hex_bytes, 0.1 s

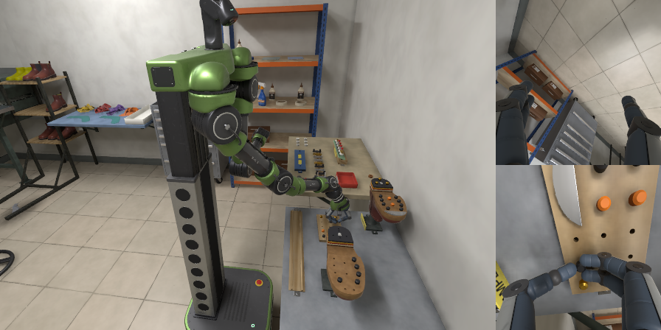R 424 924 1048, 0 100 0, -98 0 21, 4, tips 0 -11 129, 12 10 130, -12 11 130. L 21 819 1535, 6 88 47, -79 33 -52, 126, tips 0 75 145, 12 -74 147, -12 -74 147. Base. Camera 1703, -2 48 88, 100 3 0

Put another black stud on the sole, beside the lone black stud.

8028257FE800800800FE5800800800800800800800800800800800800800800800000800800800800800800800800800800800800
